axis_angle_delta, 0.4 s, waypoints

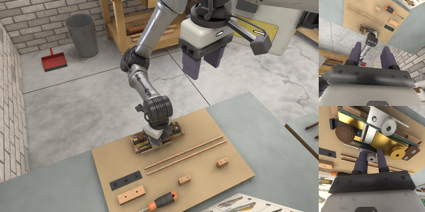R 414 -122 81, 0 0 -100, -100 5 0, 27. L 440 -1 502, 0 0 -100, 93 -36 0, 52. Base. Camera 807 115 808, -56 -33 -76, -52 86 0

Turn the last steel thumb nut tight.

right position: 0.0 0.0 0.3; rotation: 0.04 -0.30 -0.95 0.3; gripper: 3.6
left position: 0.0 0.0 0.0
base: 0.0 0.0 0.0
